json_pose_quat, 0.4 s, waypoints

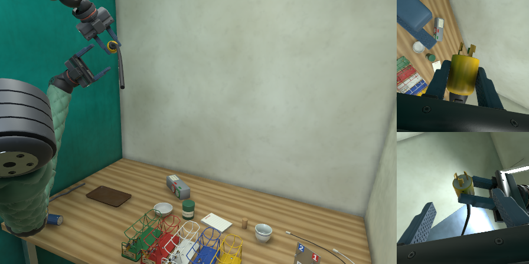R 661 -508 669, -56 -61 56, 27 50 82, 85. L 614 -549 712, 23 -61 -76, -7 -79 61, 37. Camera -441 -297 747, 82 -48 -31, -49 -87 4
{"right": {"position": [0.661, -0.508, 0.669], "rotation": [0.842, 0.426, -0.200, -0.264], "gripper": 0.085}, "left": {"position": [0.614, -0.549, 0.712], "rotation": [0.324, 0.938, 0.003, 0.123], "gripper": 0.037}}

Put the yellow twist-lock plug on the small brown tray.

{"right": {"position": [0.642, -0.527, 0.689], "rotation": [0.841, 0.422, -0.203, -0.271], "gripper": 0.061}, "left": {"position": [0.614, -0.548, 0.713], "rotation": [0.324, 0.938, 0.003, 0.121], "gripper": 0.001}}
